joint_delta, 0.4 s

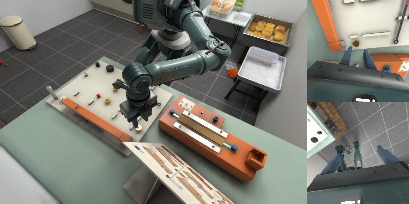R joints 147 49 -116 110 -50 97 -125, 357 -214 268, 0 0 -100, 0 -100 0, 110. L joints 82 67 -73 78 -95 99 100, 486 473 70, 0 0 -100, -100 0 0, 34. Torso joints 253. Base. Camera 649 726 561, -41 -46 -79, -77 64 2

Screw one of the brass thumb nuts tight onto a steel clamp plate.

L483493497496497478548500 B500500500
